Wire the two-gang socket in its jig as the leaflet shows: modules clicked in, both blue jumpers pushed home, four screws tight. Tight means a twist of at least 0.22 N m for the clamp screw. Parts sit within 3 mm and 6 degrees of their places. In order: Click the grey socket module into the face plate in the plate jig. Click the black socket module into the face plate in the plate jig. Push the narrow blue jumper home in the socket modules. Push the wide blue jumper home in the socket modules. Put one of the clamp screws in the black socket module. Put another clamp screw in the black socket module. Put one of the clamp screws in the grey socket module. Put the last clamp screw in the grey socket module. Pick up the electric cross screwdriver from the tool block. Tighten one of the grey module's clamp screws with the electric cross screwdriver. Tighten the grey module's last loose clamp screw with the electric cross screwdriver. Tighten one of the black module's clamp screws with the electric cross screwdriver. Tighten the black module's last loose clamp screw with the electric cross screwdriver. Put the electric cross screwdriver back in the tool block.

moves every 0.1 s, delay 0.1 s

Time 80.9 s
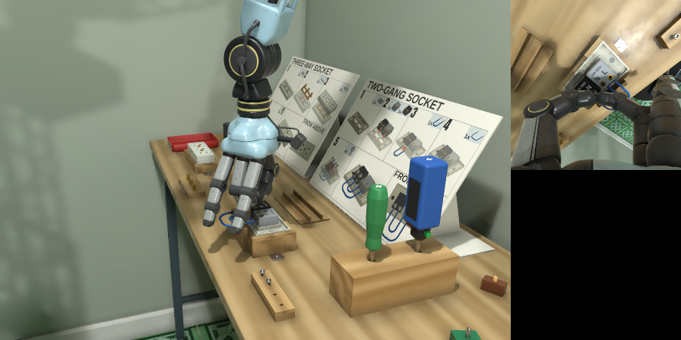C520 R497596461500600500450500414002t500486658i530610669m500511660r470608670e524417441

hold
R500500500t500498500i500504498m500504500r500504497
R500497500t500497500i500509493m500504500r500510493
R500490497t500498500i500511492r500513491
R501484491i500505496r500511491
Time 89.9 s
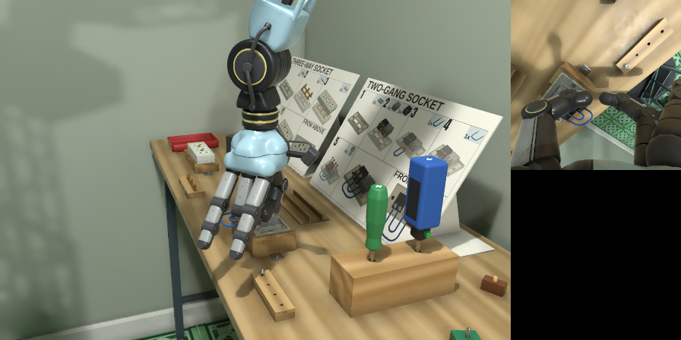C520 R500597434500600500450500414010t500482658i530624657m500515661r470625657e535420412

R501515462
R501515470
R501516481
R500514490
R500509496
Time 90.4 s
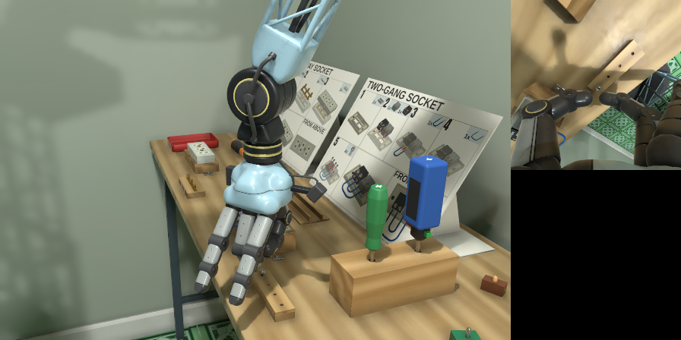C520 R501604421500600500450500414010t500482658i530625657m500515661r470625657e538427398

hold
hold
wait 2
R499503499
R499507498
R499507498
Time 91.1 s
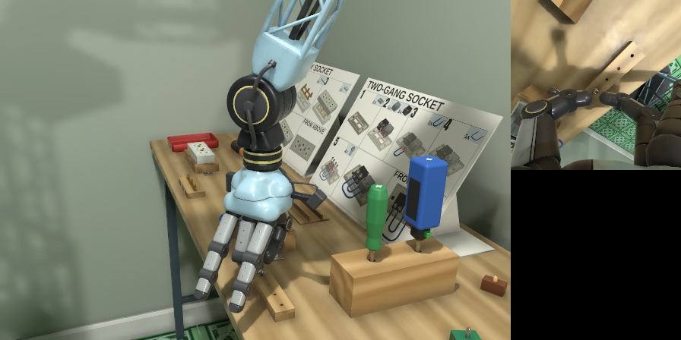C520 R501606420500600500450500414010t500482658i530625657m500515661r470625657e539430397

R500504499
R500502500
hold
hold
hold
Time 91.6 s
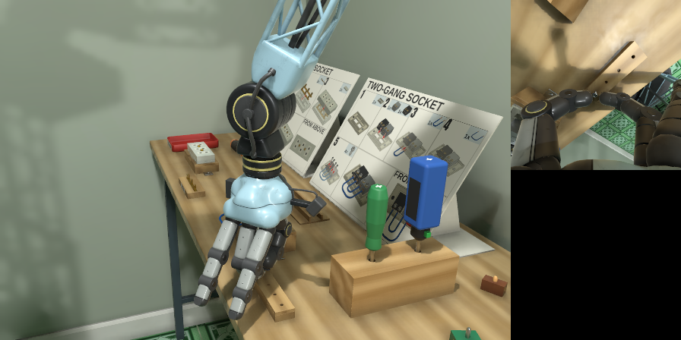C520 R501609419500600500450500414010t500482658i530625657m500515661r470625657e539433396

Rt500503500m500496499
Rt500505500m500494499
hold
Rt500504500m500495500
Rt500499500m500499500
Rt500501499i500497503m500497498r500497503
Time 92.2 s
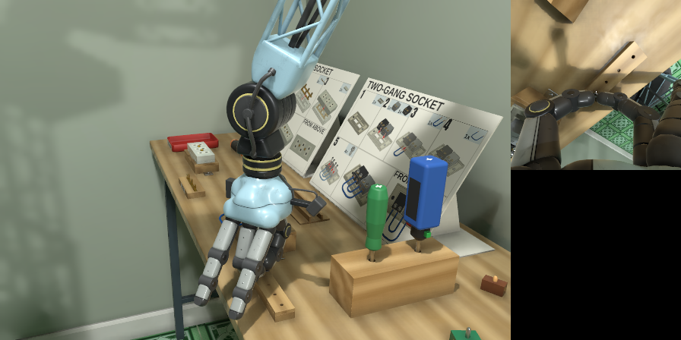C520 R501608419500600500450500414002t500486659i530625657m500511661r470625657e539433396

Rt500501498i500493506r500494505
Rt500503498i500493506m500496498r500493506
Ri500492506r500494505
Ri500492506r500493505
Ri500493505
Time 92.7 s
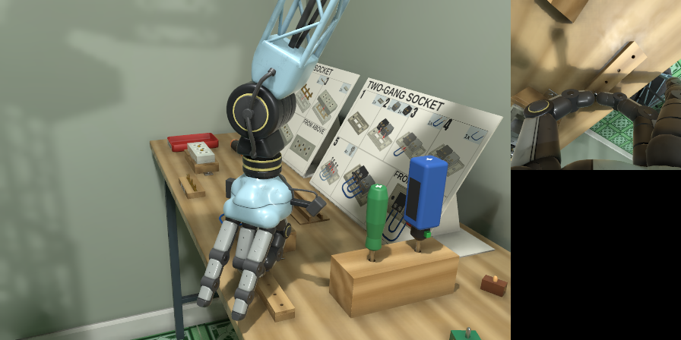C520 R501609419500600500450500414002t500486658i530616664m500510660r470618663e539433396

R500499500i500493504r500496503
R500497500r500495503
R500491500
R499483500
R499474504
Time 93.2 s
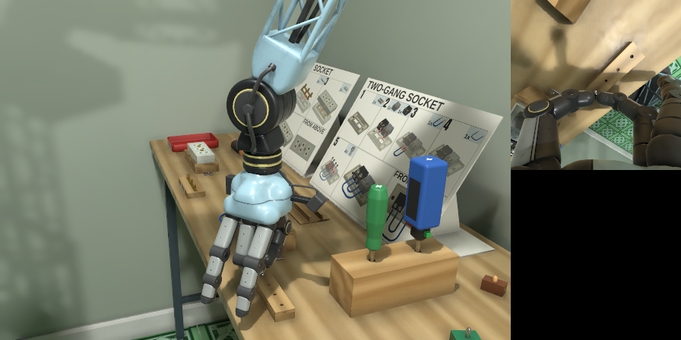C520 R501606419500600500450500414002t500486658i530608669m500510660r470609669e539431396

R500466510e495463517
R500468522e492463532
R500479537e490473544
R500490548e488485551
R501495550e485490555
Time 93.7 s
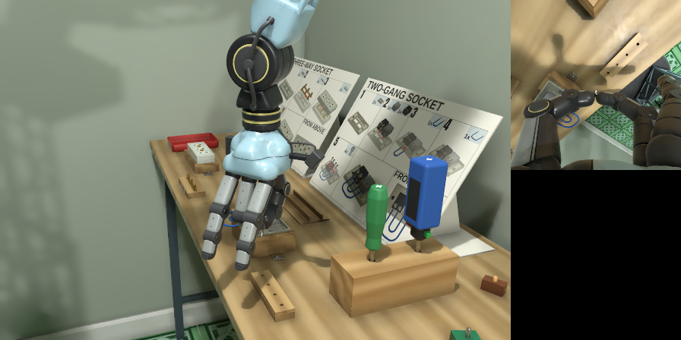C520 R501593430500600500449500414002t500486658i530608669m500510660r470609669e536416407

R501498546e484492552
R500500540500499500500e484494546
R500503531e488501532
R501507520e493505520
R500507510e497507510
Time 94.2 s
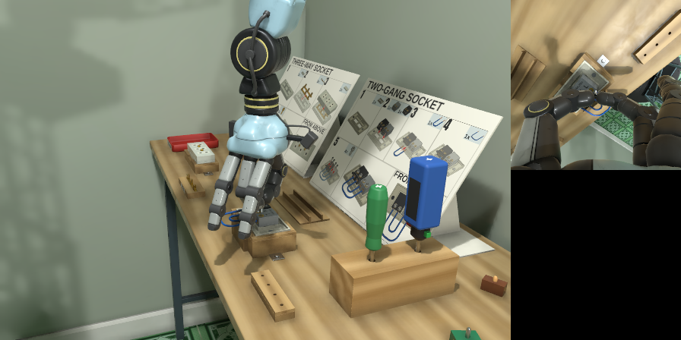C520 R501593451500600500450500413002t500486658i530608669m500510660r470609669e528413431

R500504504e499504504
R500501501e500500501
Re501501498
hold
hold
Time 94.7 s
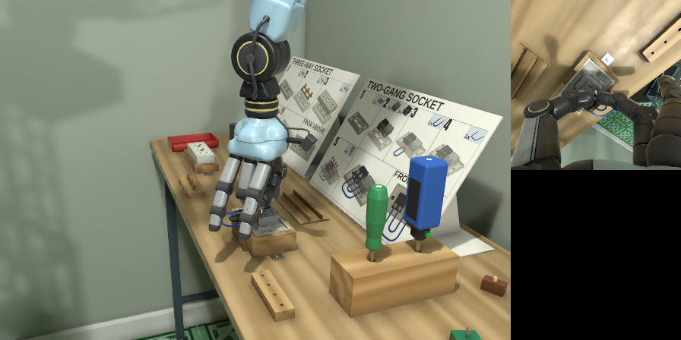C520 R501595452500600500450500413002t500486658i530608669m500510660r470609669e527414434

hold
R499501500
R499502499
R499502499
R500502499
R500502500
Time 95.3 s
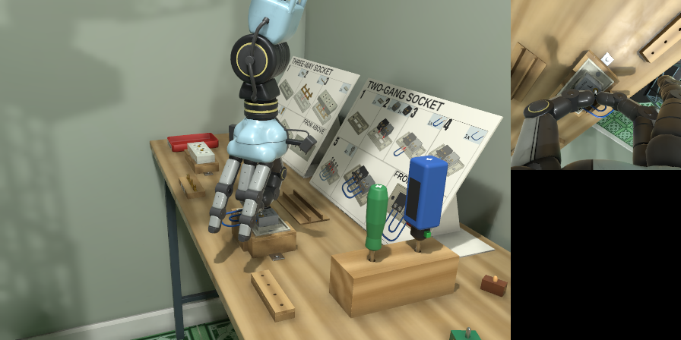C520 R501595452500600500450500413002t500486658i530608669m500510660r470609669e528415433

R500502500
R500502500
R500502500
hold
R500501500
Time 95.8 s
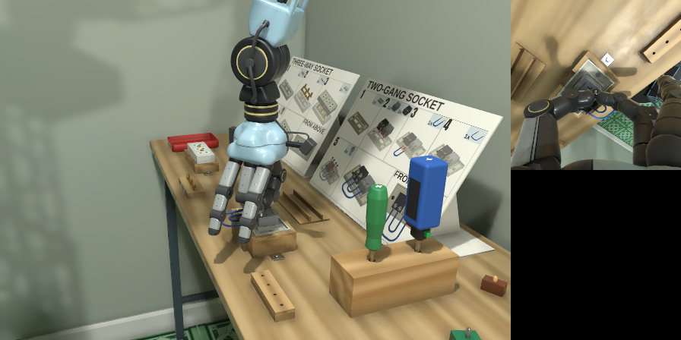C520 R501596452500600500450500413002t500486658i530608669m500510660r470609669e528416433

hold
hold
hold
Rt500501500m500498499
Rt500501500m500499500
Rt500499500m500501500
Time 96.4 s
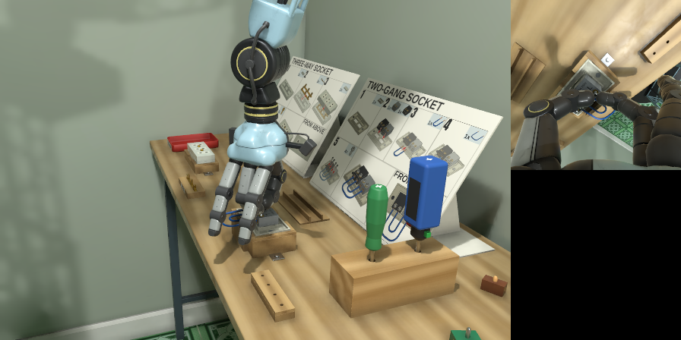C520 R501597452500600500450500413002t500486658i530608669m500510660r470609669e528417433

hold
Rt500498500m500502500
R499499500t500497500i500507496m500504500r500507496
R499494500t500498500i500510493r500511492
R500487500i500511492r500512491
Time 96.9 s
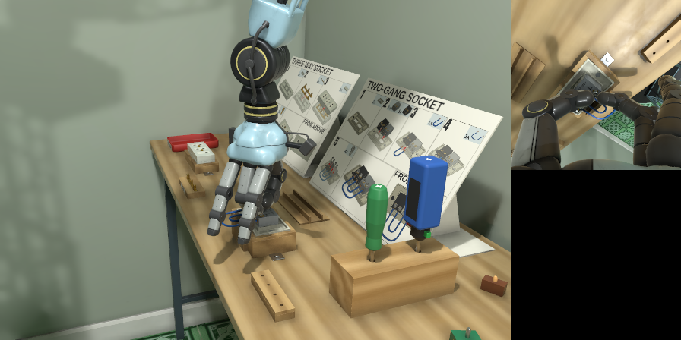C520 R500596452500600500450500413007t500483658i530613666m500514660r470615665e528416433

R500476500i500510493r500508493
R500469500r500506495
R500476500i500504497
Ri500502498r500502498
Rr500501499
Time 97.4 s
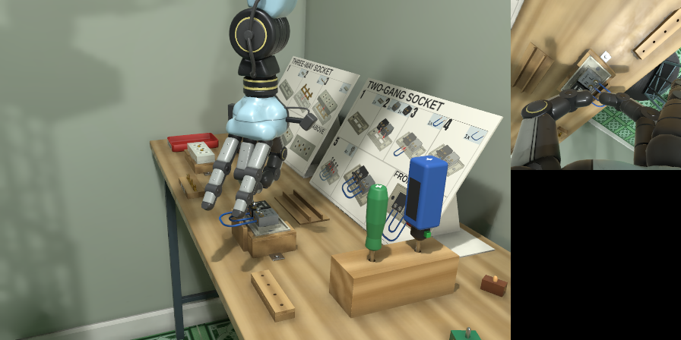C520 R500585452500600500450500413009t500483658i530624658m500515660r470624658e525405433

hold
Rm500501500
Rt500491508m500509507
Rt500470519m500532519
Rt500442521m500552520
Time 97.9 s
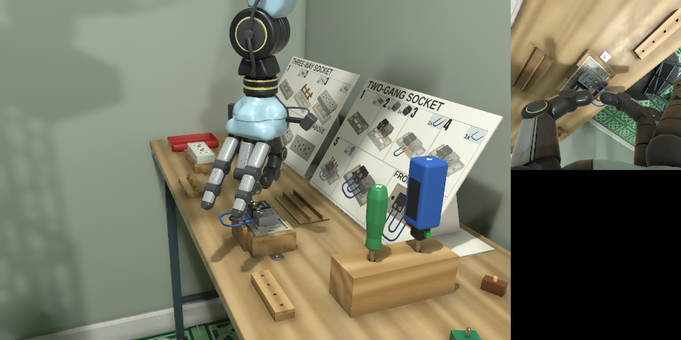C520 R500585452500600500450500413027t500475666i530625657m500525669r470625657e525405433

Rt500438512m500560511
Rt500453501m500542501
Rt500475496m500527496
Rt500486496m500512497
hold
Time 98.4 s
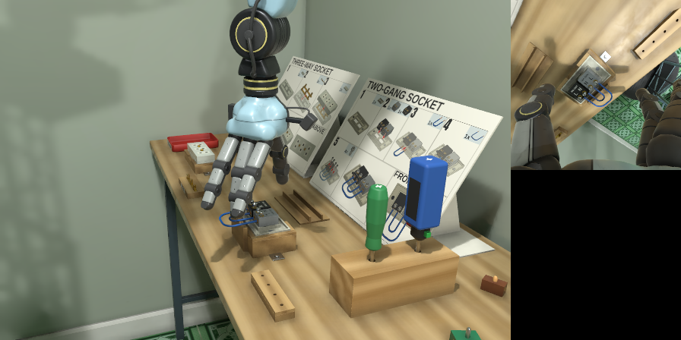C520 R500585452500600500450500413151t500413678i530625657m500587679r470625657e525405433

R500498500t500498498m500500499
R500491500t500504499m500495499
R500482500500499500500t500507500m500491500
R503473499500497500500t500509500m500490500
R508467496500494500500t500510500m500490500
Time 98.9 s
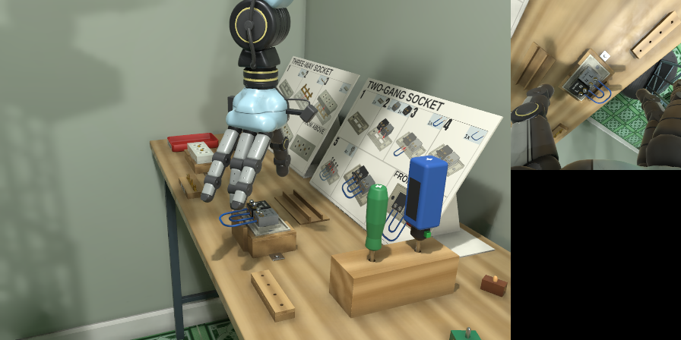C520 R501580452500600500451500413146t500414676i530625657m500583678r470625657e524401434

R516467491499491501500t500509500m500490500
R525471486499489501500t500507499m500490499
R531477483500488500500t500506499m500489499
R535483480500488500500t500506499m500489500
R537486479500488500500t500507499m500489500
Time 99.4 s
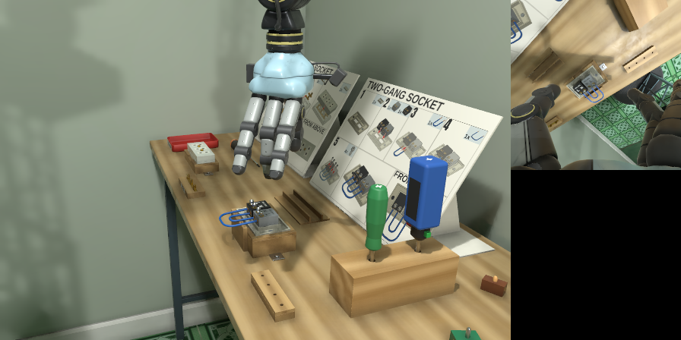C520 R512566446500600500467500406117t500426676i530625657m500566678r470625657e515382436

R536486481500488500500t500508500m500489501
R536486480499488500500t500509500m500488500
R536486479499488500500t500509500m500488500
R537486479500488500500t500509500m500495500
R536486479500487499500t500509500m500496500
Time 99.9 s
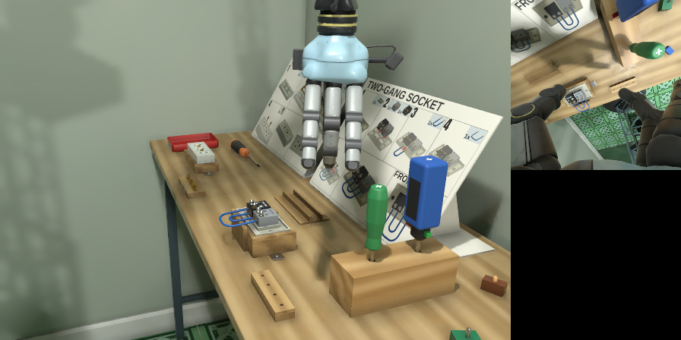C520 R531558436499600500489500401089t500437676i530625657m500549678r470625657e512376435

R536486479500487499500t500509500m500498500
R536485480499488500500t500509500
R536485480499488500500t500498500
R537487480500488500500t500505500i500497503m500487499r500497503
R537491479500488499500t500501500i500500501m500499500r500501500
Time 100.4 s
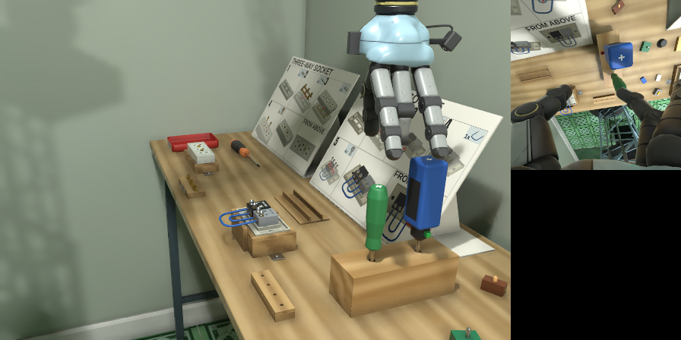C520 R551550425499600500514500401077t500445676i530624657m500545678r470624657e513372428

R535498479500488499500t500505500
R527513485500489500500m500501500r500501499
R517527491500490500500t500504500m500503500
R507533496500493500500i500501499
R502531499500495499500
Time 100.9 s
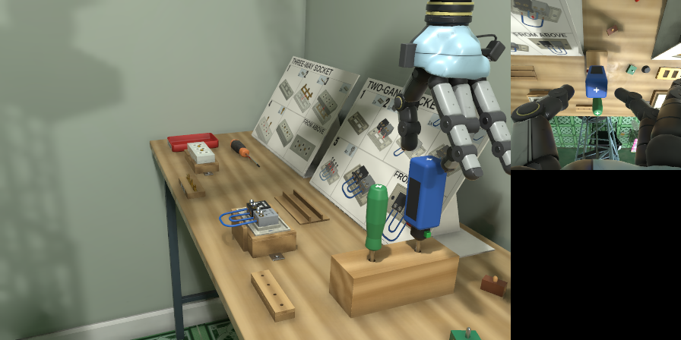C520 R563557418499600500531500405071t500450676i530624658m500544678r470623658e519379423

R499525500r500502498
R499519500
R500511500i500502498
hold
Rr500503497
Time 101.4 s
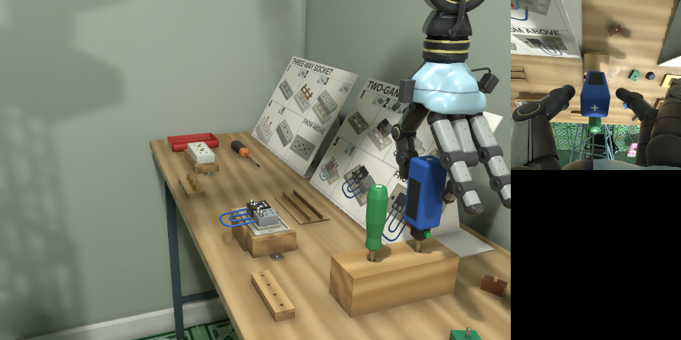C520 R564567418500600500534500406072t500451676i530623659m500546678r470623659e524389421

hold
hold
hold
R500511500t500504500i500502498m500497500r500502498
R499522500t500505500m500495500
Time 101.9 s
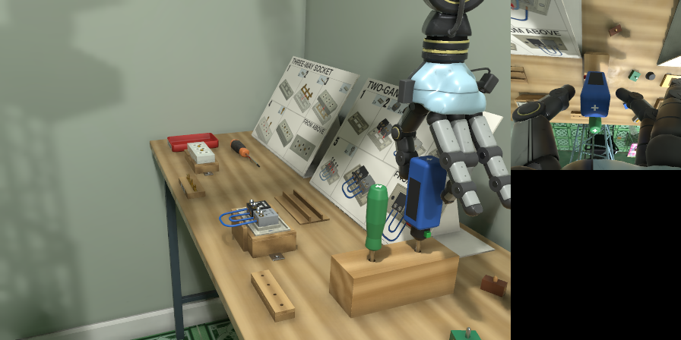C520 R564567418500600500534500406072t500451676i530623659m500546678r470622659e525389421

R499527500t500505500
R501522500500499500500t500505500m500495500
R500514500t500505500m500495500
R499508500t500505500m500495500
R500503500t500505500m500495500
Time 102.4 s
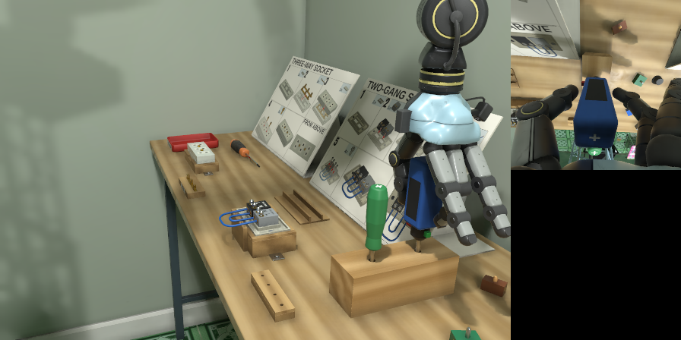C520 R563578418499600500535500406058t500458676i530622660m500539678r470621660e528398421

Rt500505500m500495500
Rt500505500m500495500
Rt500505500m500495500
Rt500506500m500495500
R500500500t500506500m500495500
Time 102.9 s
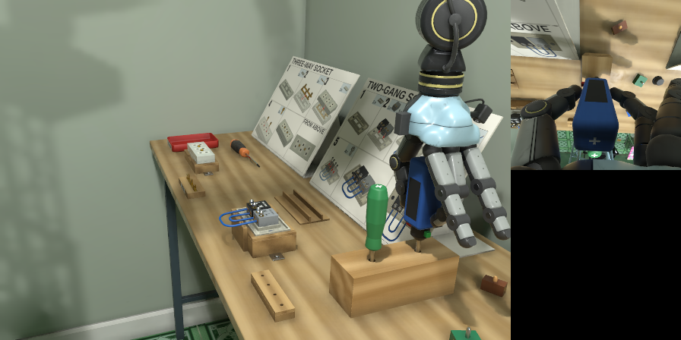C520 R563578418500600500535500406045t500464676i530622660m500532678r470621660e528399421

Rt500506500m500495500
Rt500501500m500499500
Rt500510497i500501499m500484495r500501499
Rt500519493i500497502m500470488r500498502
Rt500527490i500494505m500460482r500494505
Rt500526490i500492506r500492506
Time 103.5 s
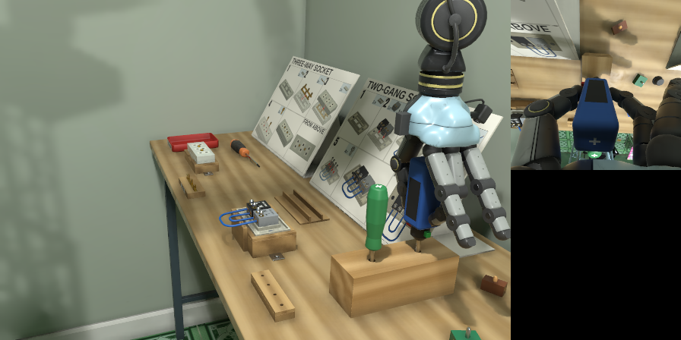C520 R563578418500600500535500406036t500469676i530618663m500528677r470620662e528399421

R500498500t500526490i500494504m500460482r500491506
R500493500i500496503r500493505
R500487500i500499501r500492505
R500477500r500492505
R499468500
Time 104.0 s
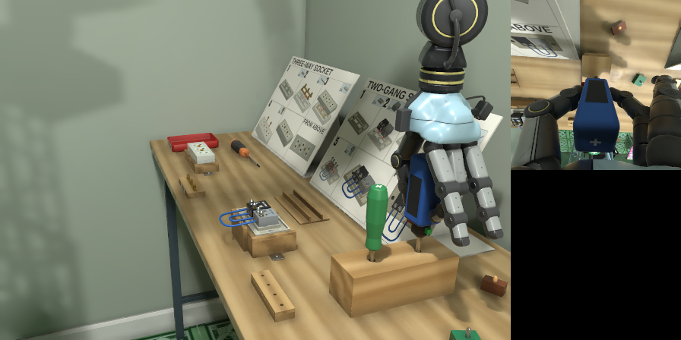C520 R564576418500600500535500406035t500470675i530608671m500528677r470609669e528397421

R500460500r500495503
R498458501
R488465507i500499500r500497502
R476476514
R464488521
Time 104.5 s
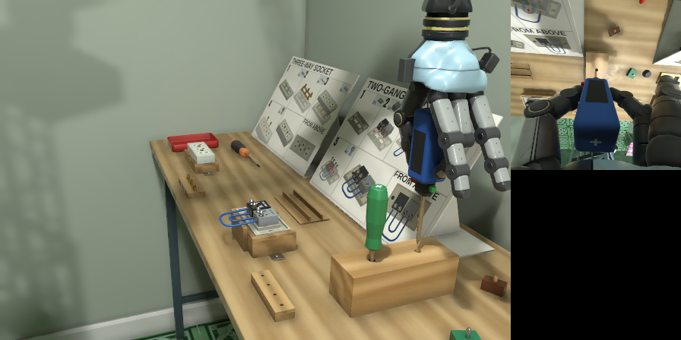C520 R562558419500600500535500406035t500470675i530608670m500528677r470601674e521381422

R458496525i500495503r500500499
R454500526i500493504r500501499
R454501526r500500499
R453501526500500501500r500497501
R454501526i500497501
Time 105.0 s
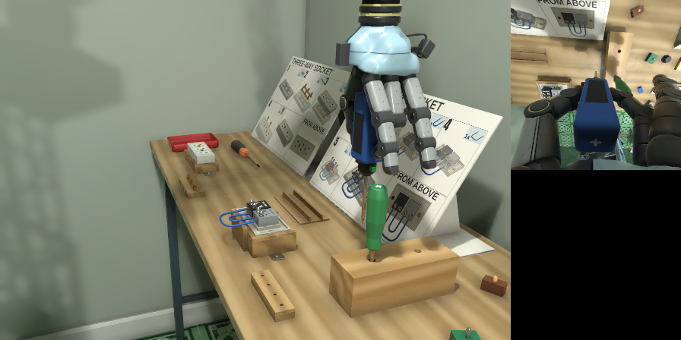C520 R538556432500600500535500406035t500470675i530601674m500528677r470600674e512373432

R454500527r500495502
R454500526i500497501
R454501526i500496501
R456501525
R461502522501500501500
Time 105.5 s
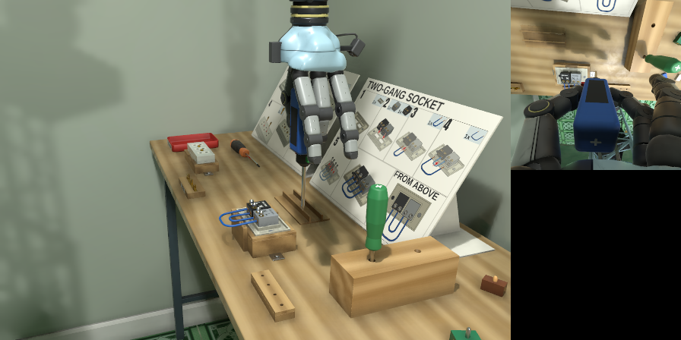C520 R517556444500600500534500406035t500470675i530597675m500528677r470595676e507372439

R468502519
R476504513
R484505509
R492504504
R498501501
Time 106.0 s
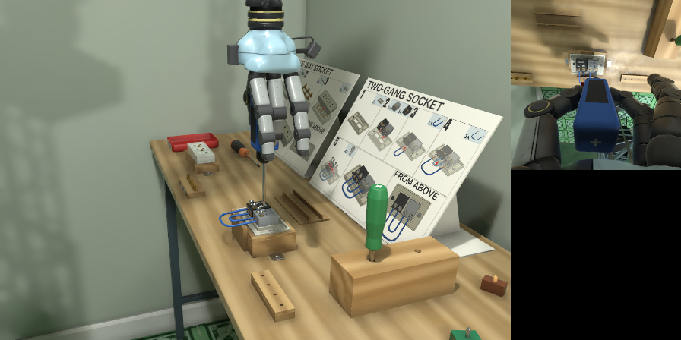C520 R501559453499600500534500406035t500470675i530594676m500528677r470595676e505374445

hold
hold
hold
R499501500499500500500
R499504500498499500500
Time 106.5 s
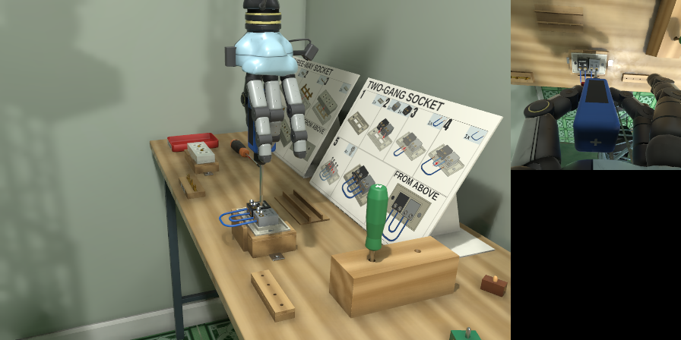C520 R501559453499600500535501406035t500470675i530594676m500528677r470595676e505374445

R499505500
R500504500
R501504499
R501505500
R500506501
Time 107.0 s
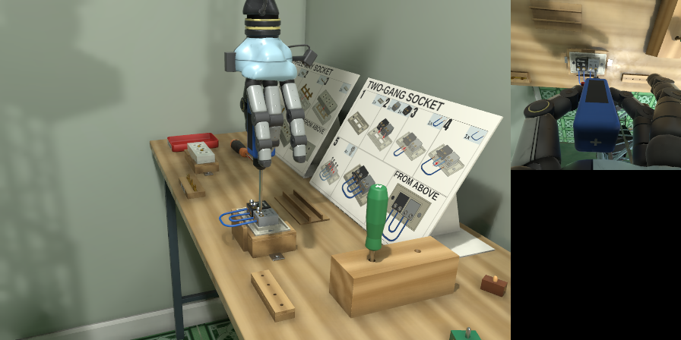C520 R501562452499600499535499406035t500470675i530594676m500528677r470595676e505378448

R500506500
R499507499
R499509500
hold
hold
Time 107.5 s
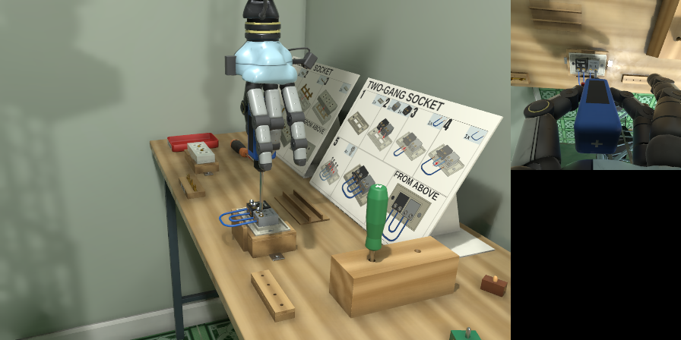C520 R501563453499600499535499406035t500470675i530594676m500528677r470595676e506378448

hold
R500508499
hold
hold
hold
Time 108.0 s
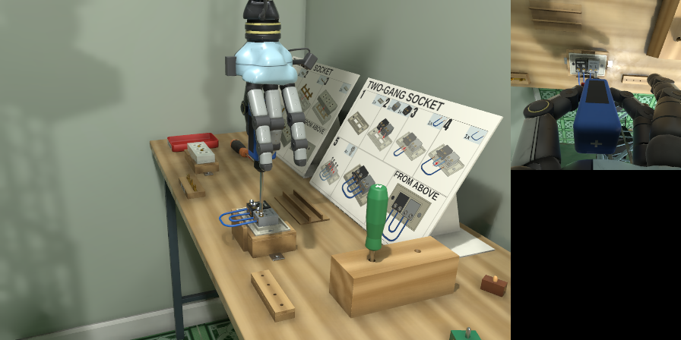C520 R501563453499600499535499406035t500470675i530594676m500528677r470595676e506378448

hold
hold
hold
hold
hold
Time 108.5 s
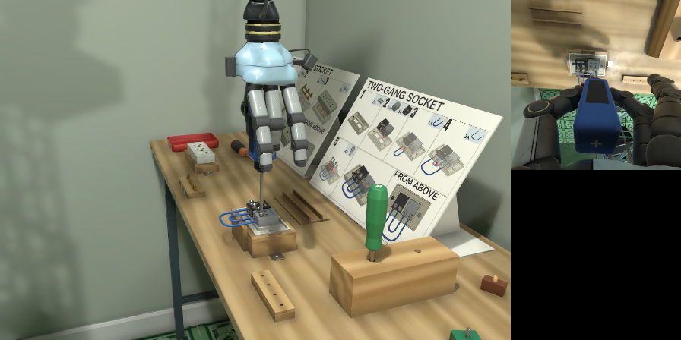C520 R501563453499600499535499406035t500470675i530594676m500528677r470595676e506379448

hold
hold
hold
hold
hold
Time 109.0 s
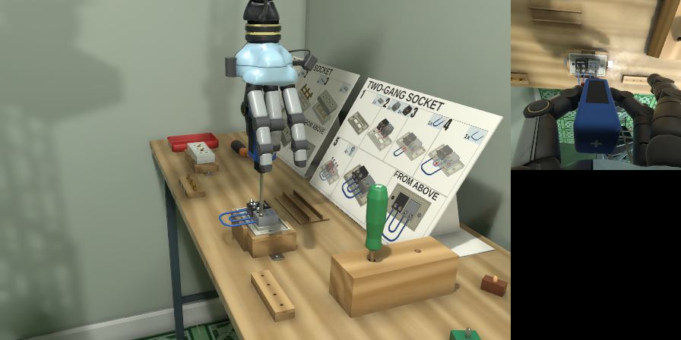C520 R501563453499600499535499406035t500470675i530594676m500528677r470595676e506379448

hold
hold
hold
hold
R499505499500496500500
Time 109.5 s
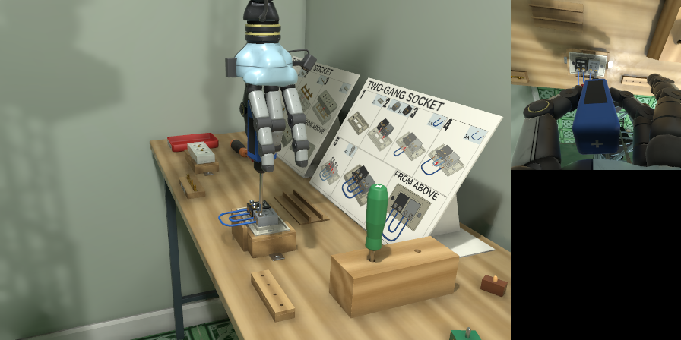C520 R501564453499600499538499408035t500470675i530594676m500528677r470595676e506379448

R499505499500489500500
R499504500499488500500
R499502500499490500500
R499499500
R499497499500498501500
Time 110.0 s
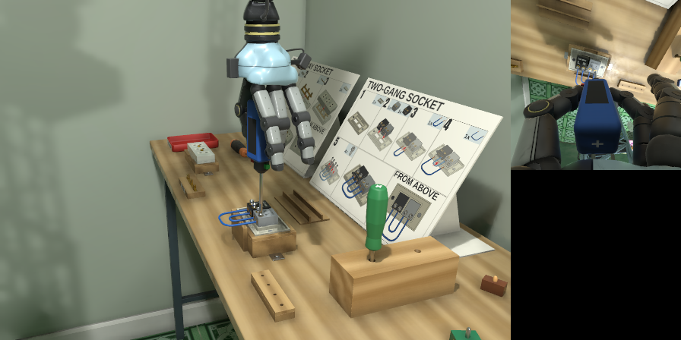C520 R501563453500600498555498416035t500470675i530594676m500528677r470595676e504379450

R500495499
R500493500
R500492500
R500492501500502500500
R499492505500508500500
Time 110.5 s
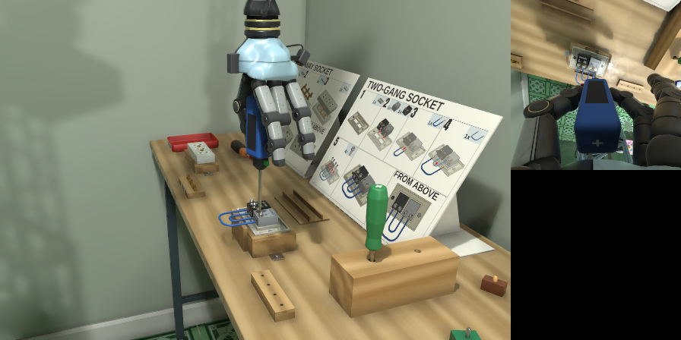C520 R501561453499600498555499416035t500470675i530594676m500528677r470595676e503376450

R497494509500514500500
R496497510500515500500
R496500508500512500500
R498501504500507500500
hold
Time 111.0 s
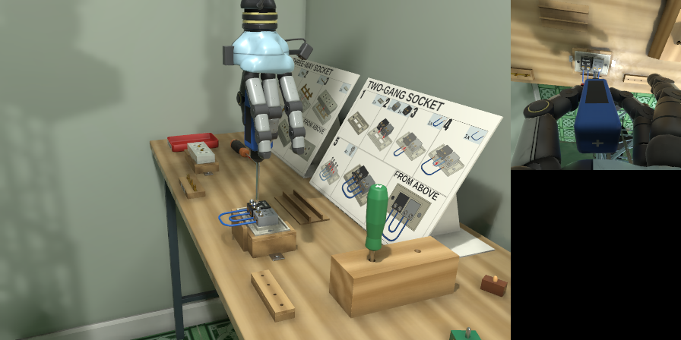C520 R499559457499600498536499407035t500470675i530594676m500528677r470595676e500375453

R500499500
hold
R500499500
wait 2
R500501500499504499500
R500503501499507498500
R500504501499506498500
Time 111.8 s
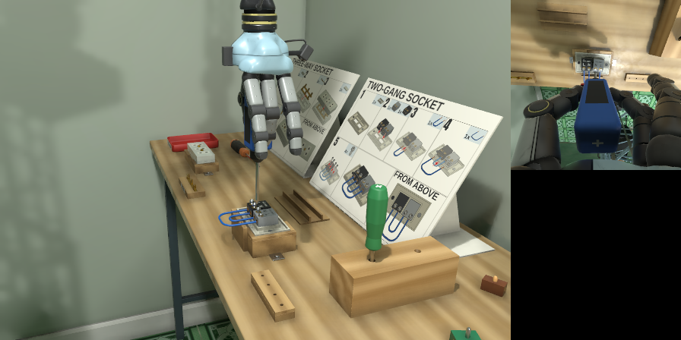C520 R500560457499600498534498406035t500470675i530594676m500528677r470595676e499375453

R500504500
R500504500
R500505500
R500506500
R500507500
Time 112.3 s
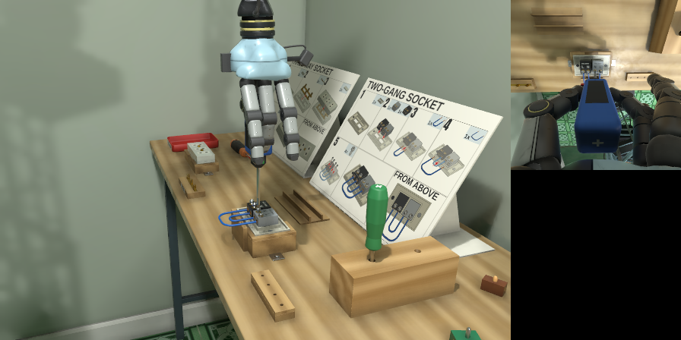C520 R500562457501600497528497404035t500470675i530594676m500528677r470595676e500378455

R499508499
R499510499
hold
R500509500
hold
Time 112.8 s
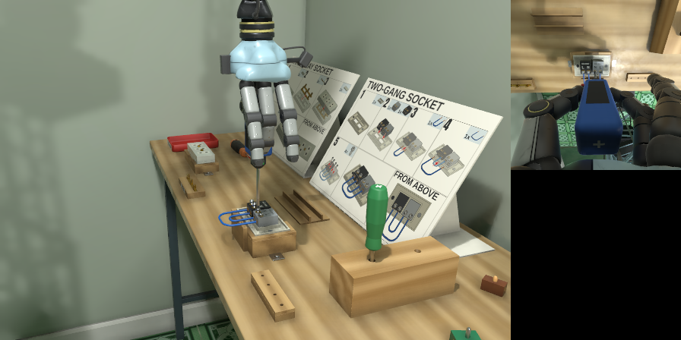C520 R500563457501600497529497404035t500471674i530594676m500529677r470595676e501378454

hold
hold
hold
hold
hold
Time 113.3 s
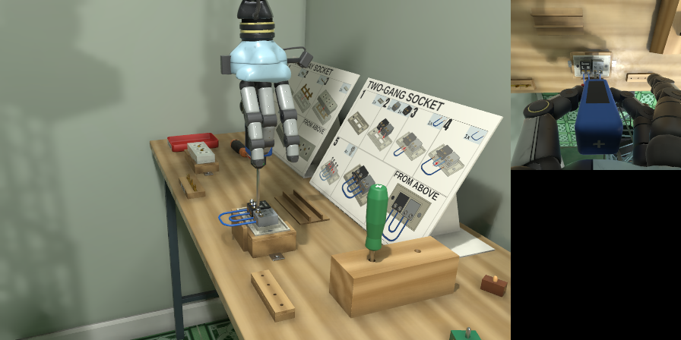C520 R500563457501600497529497404035t500471674i530594676m500529677r470595676e501379455

hold
hold
hold
hold
hold
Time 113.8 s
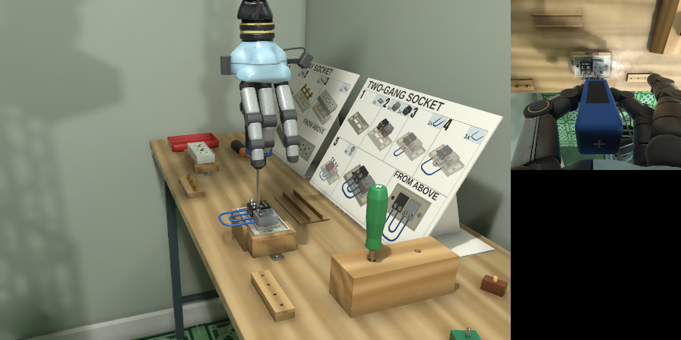C520 R500563457501600497529497404035t500471674i530594676m500529677r470595676e501379455

hold
hold
hold
hold
hold
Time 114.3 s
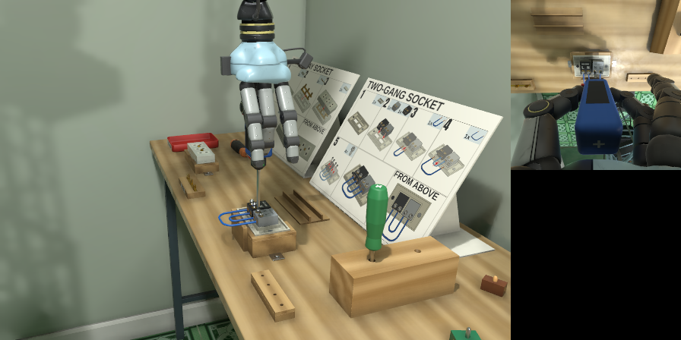C520 R500564457501600497529497404035t500471674i530594676m500529677r470595676e501379455

hold
hold
hold
R500506499500494501500
R500506499500487501500
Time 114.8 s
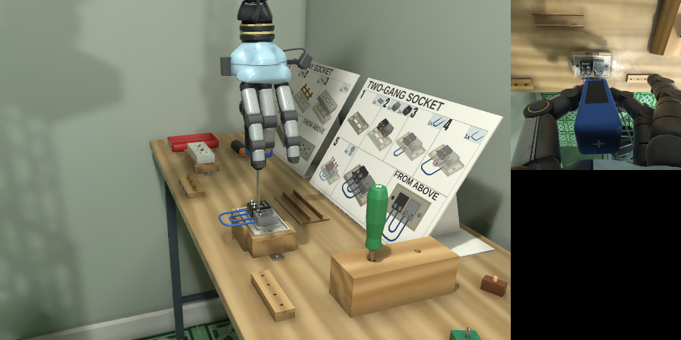C520 R500564457501600497531497405035t500470675i530594676m500529677r470595676e501379455

R500504499500487500500
R499503500500489500500
R499500500
R499497500
R500495500
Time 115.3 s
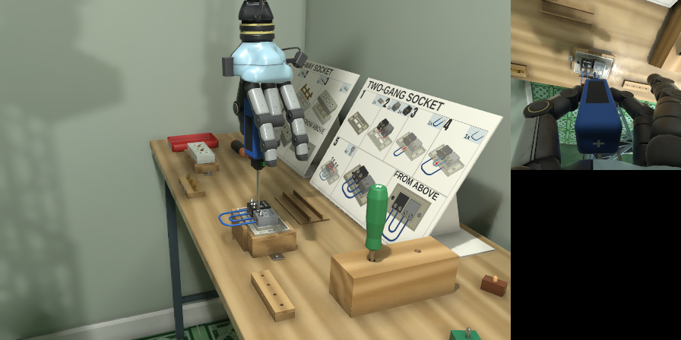C520 R500563457501600498548497412035t500470675i530594676m500528677r470595676e500378455

R500493500
R500493499
R499493500500501500500
R498493506500507500500
R496493512500513500500
